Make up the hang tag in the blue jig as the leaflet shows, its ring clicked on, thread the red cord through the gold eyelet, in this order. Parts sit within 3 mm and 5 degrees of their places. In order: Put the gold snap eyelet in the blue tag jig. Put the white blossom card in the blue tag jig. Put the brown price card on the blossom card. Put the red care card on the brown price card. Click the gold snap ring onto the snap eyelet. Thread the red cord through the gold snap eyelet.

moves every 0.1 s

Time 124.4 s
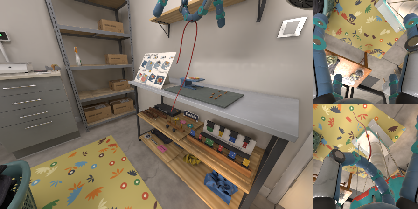C523 R519482323500600500542500409000t500495611i586500616m500505611r413500616e584462322 L407482256499600499591501542126t500573623i573500623m500427623r427500623e364461207 E475523

B559503478
B563502478
R500501500 L500501500 B566501478
B568500480
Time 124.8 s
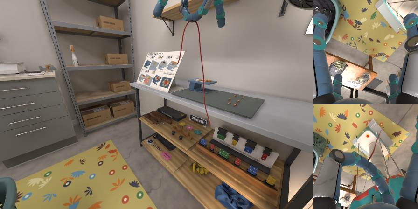C523 R519482323500600500542500409000t500495611i586500616m500505611r413500616e584462321 L407482255499600499591501542126t500573623i573500623m500427623r427500623e364461205 E475523

B570499482
B570498484
B570497487
B569496490
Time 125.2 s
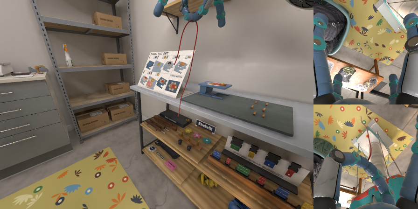C523 R519482323500600500542500409000t500495611i586500616m500505611r413500616e584462321 L407481255499600499591501542126t500573623i573500623m500427623r427500623e364461205 E475523

B567496493
B564496498
B560496501
B556496503
